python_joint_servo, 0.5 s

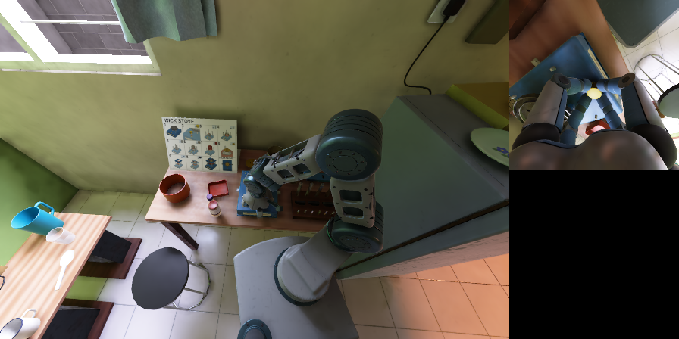R joints 66 -119 19 130 8 28 -39, 349 70 72, 13 -4 -99, 4 100 -3, 21, tips 0 -20 157, 20 0 156, 0 20 157, -20 0 157. Torso joints 487. Base. Head -11 52. Camera 14 148 775, 60 -12 -79, -19 -98 0
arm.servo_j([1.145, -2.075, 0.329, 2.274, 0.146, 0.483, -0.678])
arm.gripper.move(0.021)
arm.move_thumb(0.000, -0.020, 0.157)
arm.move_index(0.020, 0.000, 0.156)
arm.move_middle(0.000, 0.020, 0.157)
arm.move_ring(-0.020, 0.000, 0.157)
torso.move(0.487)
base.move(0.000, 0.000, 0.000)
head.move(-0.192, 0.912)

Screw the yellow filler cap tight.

arm.servo_j([1.130, -2.073, 0.310, 2.291, 0.149, 0.480, 0.022])
arm.gripper.move(0.006)
arm.move_thumb(0.000, -0.008, 0.150)
arm.move_index(0.004, 0.000, 0.148)
arm.move_middle(-0.001, 0.003, 0.147)
arm.move_ring(0.001, 0.000, 0.146)
torso.move(0.485)
head.move(-0.190, 0.912)
